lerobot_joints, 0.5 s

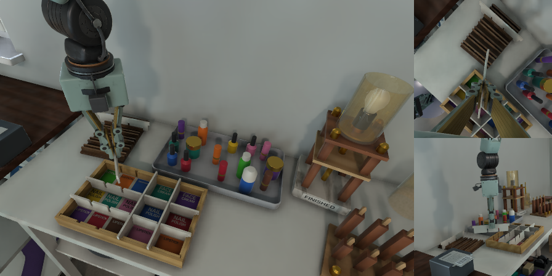R joints -18 38 119 1 22 -56, 665 208 114, 1 1 -100, 95 -30 1, 4. Torso joints 76. Base. Camera 556 -288 589, 50 55 -67, 79 -61 9
{"j1.pos": -17.9, "j2.pos": 38.3, "j3.pos": 118.6, "j4.pos": 1.2, "j5.pos": 22.4, "j6.pos": -55.7, "grip.pos": 2, "t1.pos": 76.3, "forward.pos": 0.0, "left.pos": 0.0, "turn_left.pos": 0.0}

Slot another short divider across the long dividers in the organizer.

{"j1.pos": -13.5, "j2.pos": 36.3, "j3.pos": 123.6, "j4.pos": 0.3, "j5.pos": 19.9, "j6.pos": -37.4, "grip.pos": 0, "t1.pos": 76.3, "forward.pos": 0.1, "left.pos": -0.1, "turn_left.pos": 0.0}
